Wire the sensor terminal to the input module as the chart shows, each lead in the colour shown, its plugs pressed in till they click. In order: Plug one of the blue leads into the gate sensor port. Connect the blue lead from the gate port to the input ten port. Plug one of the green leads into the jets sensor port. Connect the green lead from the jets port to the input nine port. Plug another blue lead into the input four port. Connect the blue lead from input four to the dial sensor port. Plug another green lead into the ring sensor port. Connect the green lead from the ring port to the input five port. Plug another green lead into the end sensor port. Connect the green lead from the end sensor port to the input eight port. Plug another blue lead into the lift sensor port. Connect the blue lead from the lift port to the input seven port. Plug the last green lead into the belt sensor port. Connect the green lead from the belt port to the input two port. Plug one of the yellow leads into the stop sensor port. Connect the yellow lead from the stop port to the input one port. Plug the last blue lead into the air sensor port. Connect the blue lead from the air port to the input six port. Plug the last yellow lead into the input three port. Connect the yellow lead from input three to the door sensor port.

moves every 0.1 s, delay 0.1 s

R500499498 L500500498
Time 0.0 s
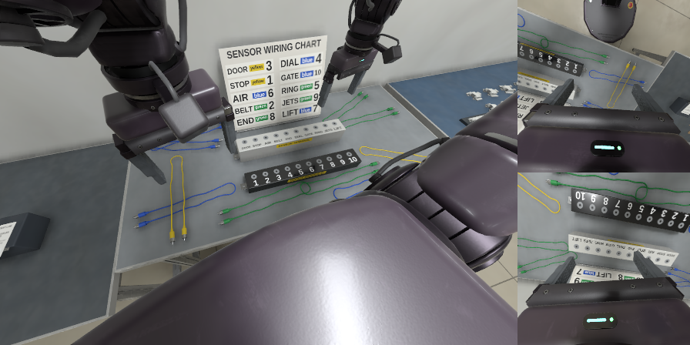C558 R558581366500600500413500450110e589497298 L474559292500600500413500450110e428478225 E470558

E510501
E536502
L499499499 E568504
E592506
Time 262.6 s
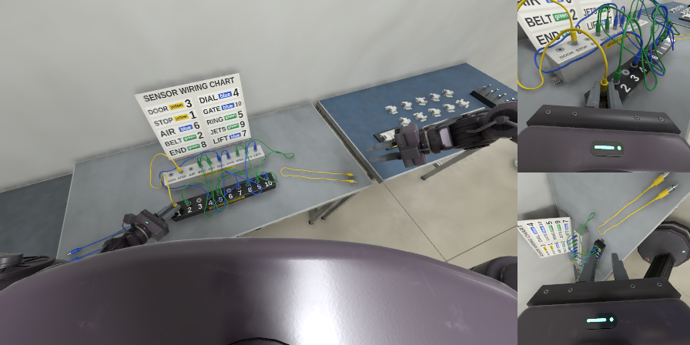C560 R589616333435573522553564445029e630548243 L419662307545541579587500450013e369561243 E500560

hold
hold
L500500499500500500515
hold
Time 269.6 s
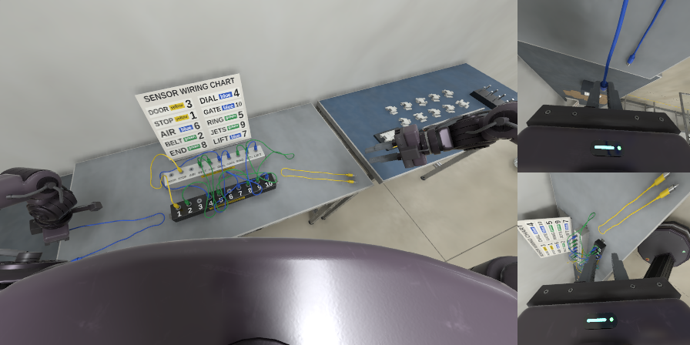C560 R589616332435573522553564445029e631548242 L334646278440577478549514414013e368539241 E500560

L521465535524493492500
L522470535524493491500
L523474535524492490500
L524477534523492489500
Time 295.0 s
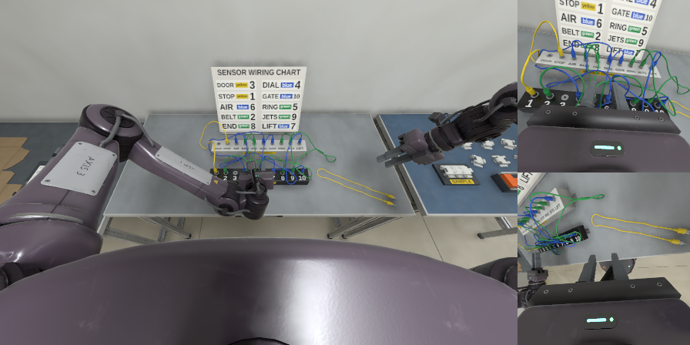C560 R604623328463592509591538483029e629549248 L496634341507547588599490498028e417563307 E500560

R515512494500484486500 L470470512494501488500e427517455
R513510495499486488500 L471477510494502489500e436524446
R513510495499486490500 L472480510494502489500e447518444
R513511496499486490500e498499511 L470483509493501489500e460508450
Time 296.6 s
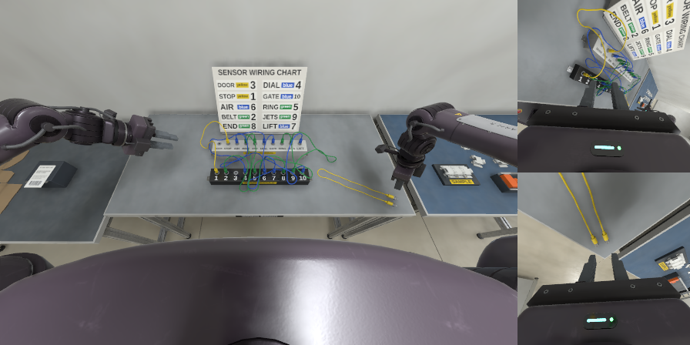C560 R636650321537590479561493579029e622549272 L426613344558573537561431539028e368549245 E500560

R517527495489486492500 L461507473485500492500
R514526496492490494500 L471507475489500495500
R508515497496495497500 L486504484494500498500
L497501494
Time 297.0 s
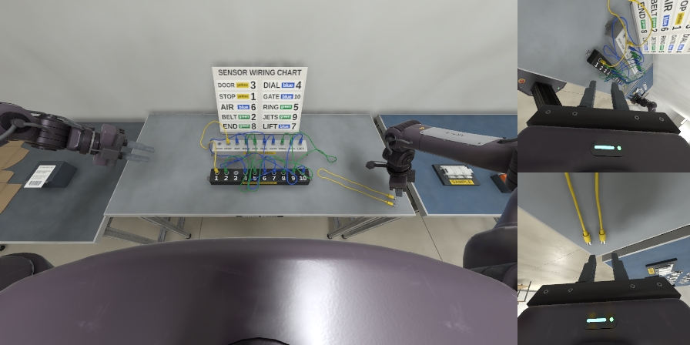C560 R643662319551582474545500589029e615555282 L411616333566572522553435554028e368548242 E500560

hold
L501500499
hold
hold
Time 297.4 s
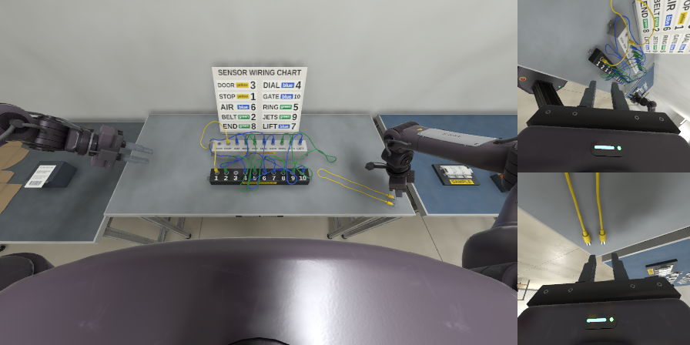C560 R643662319552582474545500590029e615556283 L410616333566572522554435554028e368548242 E500560

R499500499 L501500500
hold
hold
R500501498500500500496
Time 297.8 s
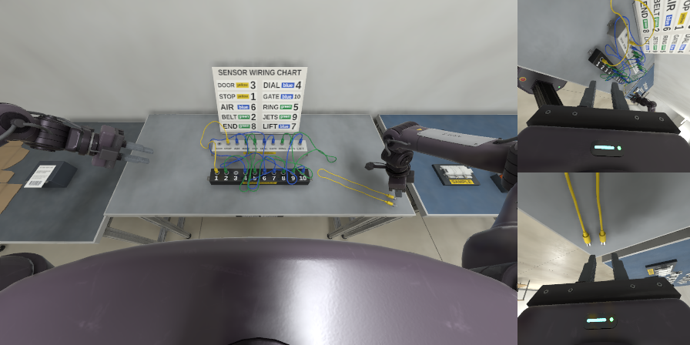C560 R643662319552582474545500590029e615556283 L410616333566572522554435554028e368548243 E500560

R500511498
R501522499500501500500
R501524500
R500520499
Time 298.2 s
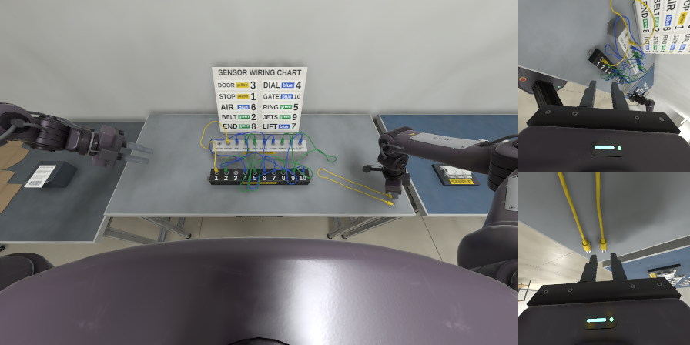C560 R643669319551582474545500589025e613559285 L410616333566572522554435554028e368548243 E500560

R500513499
R500508499
R500505499
hold
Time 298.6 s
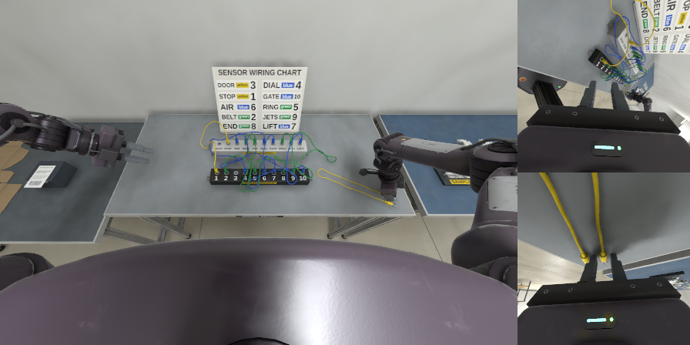C560 R643674319551582474545500589025e610564287 L411616333566572522554435554028e368548243 E500560

R500500499
R500500499501501500476
hold
R500500499500500500500
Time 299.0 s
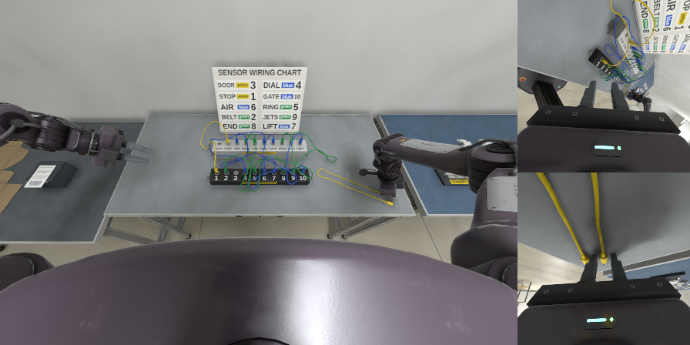C560 R643675319551582474546499589025e610564287 L411617333566572522554435554028e368548243 E500560

hold
hold
hold
R501500499
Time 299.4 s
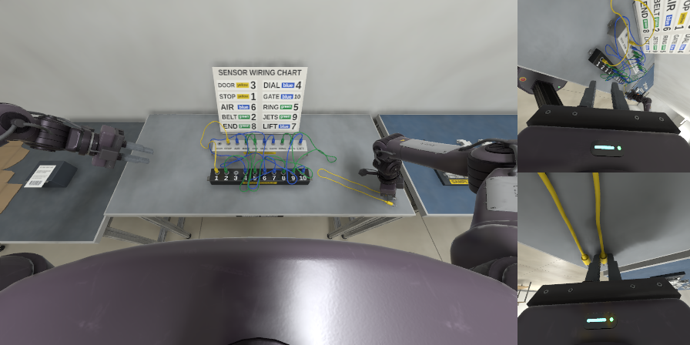C560 R643675319551582474546500589013e610564287 L411617333566572522554435554028e368548243 E500560

hold
hold
R499484499
R495467500501500501500
R486457501505501502500
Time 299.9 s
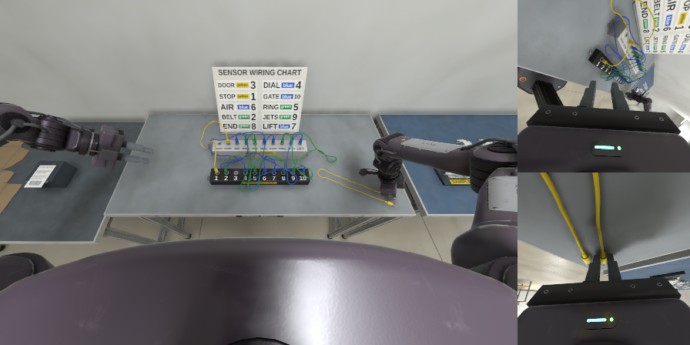C560 R642672319551582474546500589013e611562286 L411617333566572522554435554028e368548243 E500560

R477454501509502504500
R468455503513503506500
R461459504516505508500
R456465505519506510500
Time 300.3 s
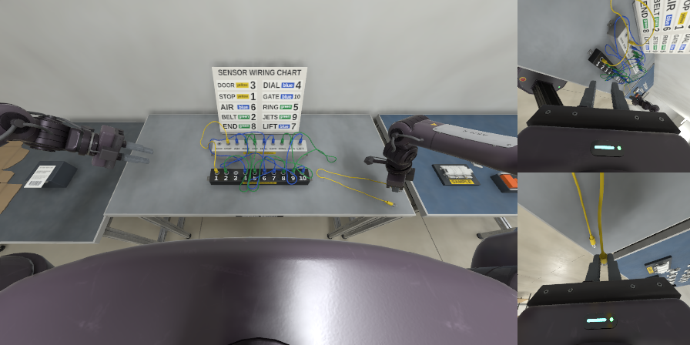C560 R633653321546588484548490587013e621551274 L410616333566572522554435554028e368548243 E500560

R452471507520506512500
R449475507521506514500
R448479507521506515500
R447482507521507516500
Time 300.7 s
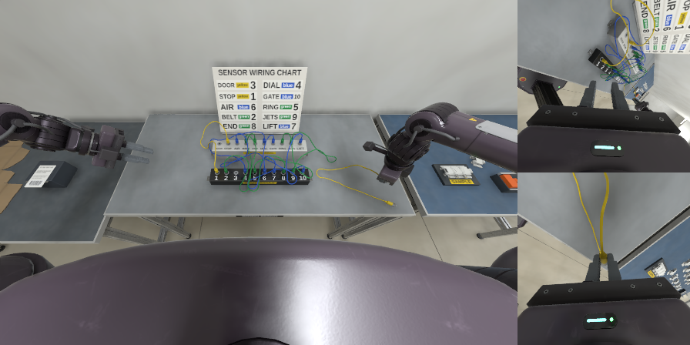C560 R612639324530595509559474577013e627547259 L410617333566572522554435554028e368548243 E500560

R446484508520507517500
R444486508519506518500
R444489508518506518500
R444491508517505519500
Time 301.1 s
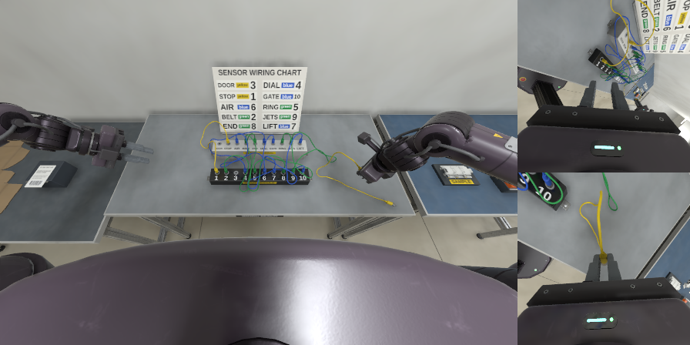C560 R585631329506592539574469559013e630549248 L411616333566572522554435554028e368548243 E500560

R444493508515504519500
R443494508514504518500
R442496508513504518500
R443498507512503517500e495505524
